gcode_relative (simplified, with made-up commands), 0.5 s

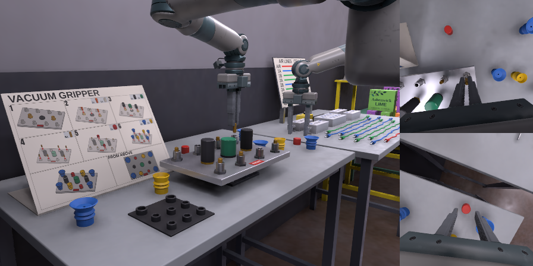R 490 -472 55, 0 0 -100, -98 -21 0, 52. L 555 -107 137, 0 0 -100, 0 -100 0, 10. Base. Camera -118 797 340, 66 -72 -21, -74 -68 0

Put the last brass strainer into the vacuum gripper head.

T2 G91 G1 X-0.4 Y1.4 Z-2.3 A0.0 B0.0 C0.0 S0.2
